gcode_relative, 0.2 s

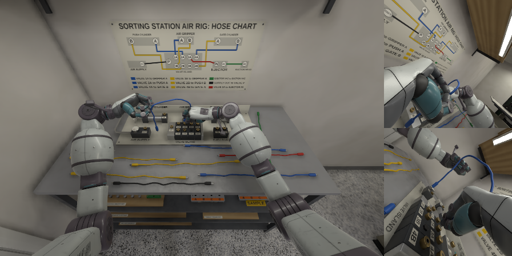R 757 22 91, 46 48 -75, -5 85 52, 0, tips 21 57 152, 34 58 153, 9 64 154. L 652 177 241, -33 -92 -21, -91 37 -21, 0, tips 24 -47 134, 28 -65 136, 9 -56 78. Base. Head 0 45. Camera 121 0 663, 71 0 -71, 0 -100 0

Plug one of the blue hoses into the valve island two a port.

G4 P0
